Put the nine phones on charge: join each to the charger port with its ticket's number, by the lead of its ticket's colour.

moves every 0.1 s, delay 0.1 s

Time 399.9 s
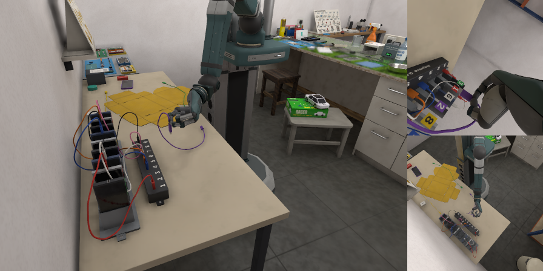C531 R471595413412520457545502411000t518539606i519552609m506545563e521502498

R481519453
R481531462500500500500
R483539473
R488540483
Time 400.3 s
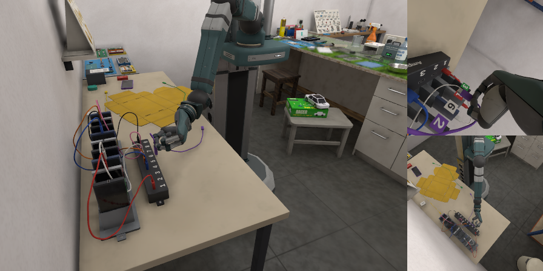C531 R462607397412520457544502410000t518539607i519553609m506545563e518521492

R492536489501500500500
R496527493
R498518497500500500500
R500509499t505527478i507474476
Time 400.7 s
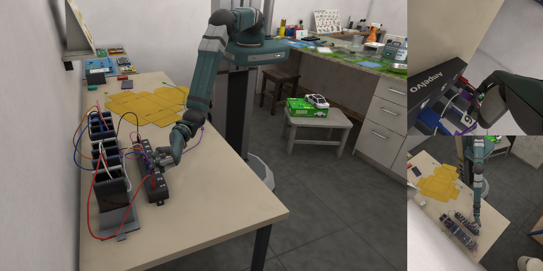C531 R459619393412520457544503410000t518539607i519553609m506545563e517535491

Rt504524482i506477480m500500498
Rt503521485i505479483m500501497
Rt502518488i504483487
R500500500t502515490i504485489m500500499
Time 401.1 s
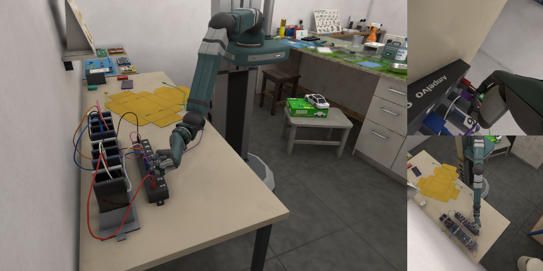C531 R459619393412520457544503410000t518539607i519552609m506546560e517535491

R500503500m500500501
R500505500
R500504500
R500503501m500499501
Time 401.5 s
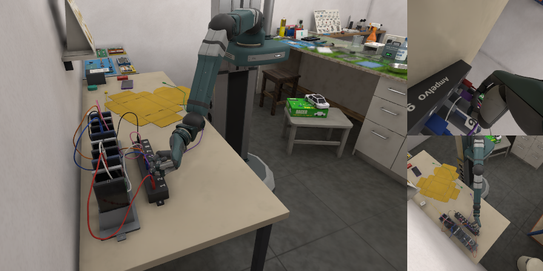C531 R459621393412520457544503410000t518539607i519552609m506546561e517537491

R500503501
R500504500
R500504500
R500504500
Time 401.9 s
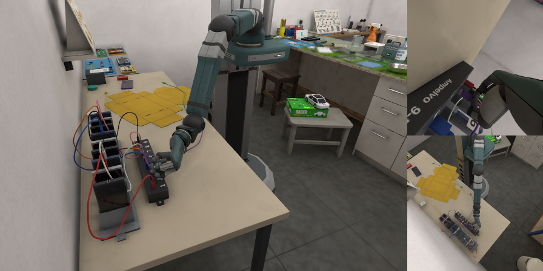C531 R459622393412520457544503410000t518539607i519552609m507545562e517538491

hold
Rt502517489i504484488m500500501
Rt503520487i505481485
Rt503522485i505479483
Rt504526481i506476479
R500505501t505528478i507474476
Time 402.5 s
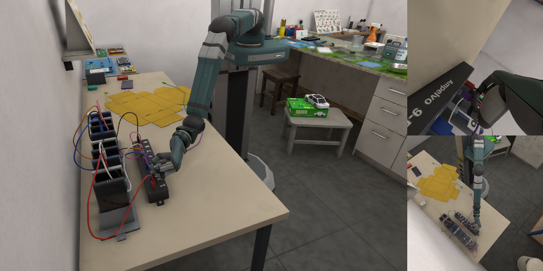C531 R459623393412520457544503410000t517539607i519553609m507545563e517539491

R500507501t505529476i507473474
R500510502
R501512502
R501513502
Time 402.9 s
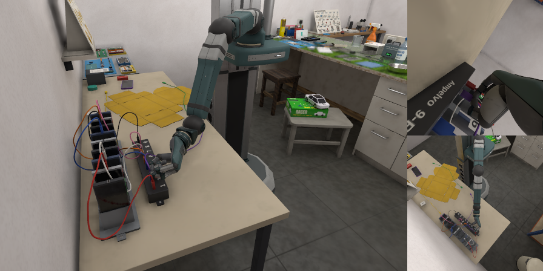C531 R460624394412520457544503410000t517540607i519553609m507545563e517540491

R500512501
hold
hold
R500511501
hold
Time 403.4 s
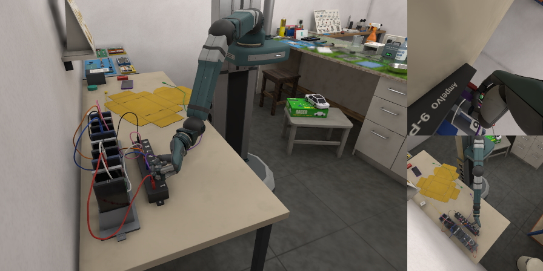C531 R459624394412519457544502410000t516540607i519553609m507545563e517541491

R500510501
R500506501501500500500
R500501500500500500500
R500500499t504521484i505479482m500500502
Rt502506495i501495493m500499507
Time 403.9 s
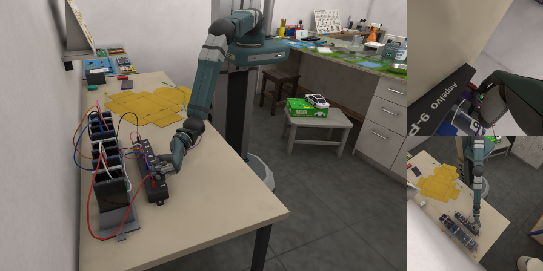C531 R459624393412520457544502410000t517540607i519553609m507545563e517541491

Rt501494499i499508498m500500507
R500500500t501492500i499510498m500499509
Rt501491501i499510500
Rt500492501i499505501
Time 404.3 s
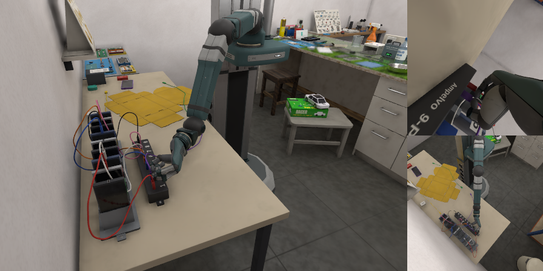C531 R460624393412519457544502410003t517534606i518560607m507544572e517541491

Rt501495500
Rt500499500i500499500
R503500501t500502500
R507499504500499500500t500503500i500499500
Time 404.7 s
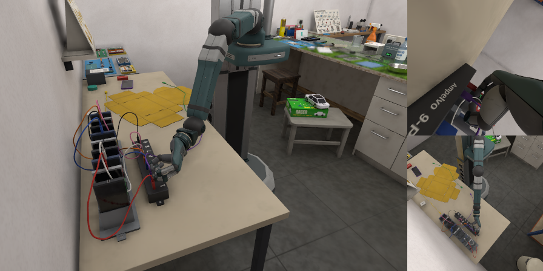C531 R460624393412519457544502410009t518529606i518563608m507543574e517541491

R515494511
R522488520502498500500
R525484533508498501500
R522483544514498501500
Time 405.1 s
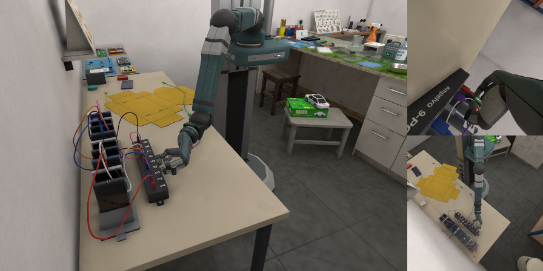C531 R467621400413520456546504411006t518531606i518563608m507543574e518533490

R514485552521498501500
R506487556526498501500
R502488557528497501500
R501489557529497500500
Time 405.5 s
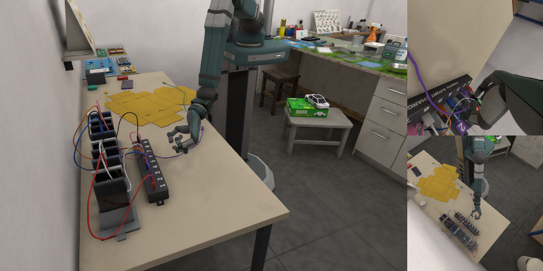C531 R473615422413531461548533419006t518532606i518563608m507543574e520508496

R500489558529496498500
R501489558528495497500
R501490558527495496500
R500491558527494494500
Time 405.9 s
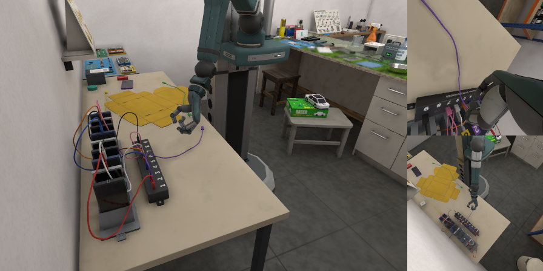C531 R474611450417549472555563446006t518532606i518563608m507543574e521486510

R500493558527494493500
R500495558526494491500
R500498558524494489500
R500501559523494488500
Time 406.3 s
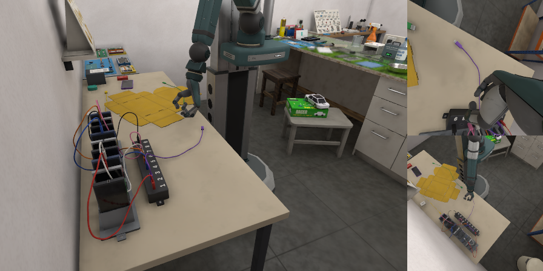C531 R475609475426566485567571478006t518532606i518563608m507543574e521477521

R499504558522494486500
R499506558521494484500
R500507557519495482500
R500507557517497481500
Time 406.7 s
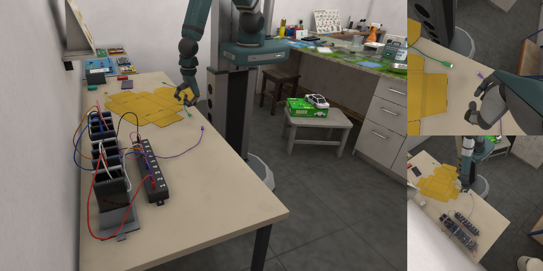C531 R476612497440580499580560502006t518532606i518563608m507543574e516476525

R501508556515498479500
R501508555513499478500
R501508552510501478500
R501508547508502478500
